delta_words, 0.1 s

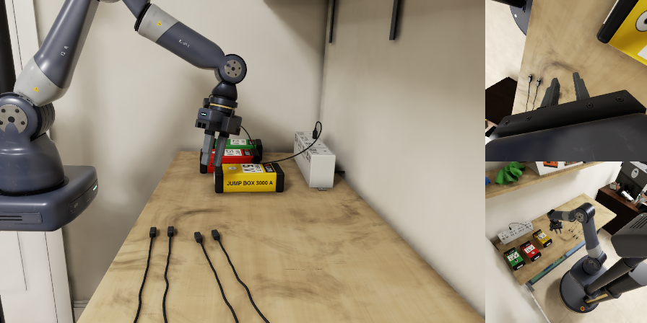R -71 264 897, -19 96 -19, 65 27 71, 29. Base. Camera 1223, 1 28 96, 100 -2 0

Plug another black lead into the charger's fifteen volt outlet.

R right 8 down 4 near 62 tipaway 9 cw 12 tipleft 6 B500500500
